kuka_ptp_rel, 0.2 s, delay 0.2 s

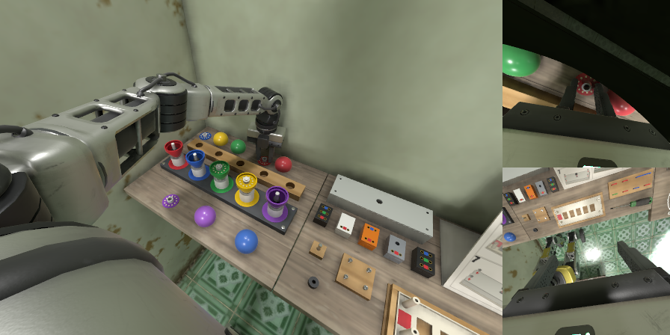R joints 13 124 20 122 -44 97 -143, 265 -305 1211, 0 0 -100, 0 -100 0, 110. L joints 76 33 -96 53 -91 73 -144, 566 288 837, -1 0 -100, 26 -97 0, 31. Torso joints 443. Base. Head 33 46. Camera 108 44 1317, 58 38 -72, 55 -84 0

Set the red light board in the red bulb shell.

L: PTP_REL {A1 -0.03, A2 -0.04, A3 -0.01, A4 -0.11, A5 0.02, A6 0.00, A7 -0.08}
L: GRIP(12.0)
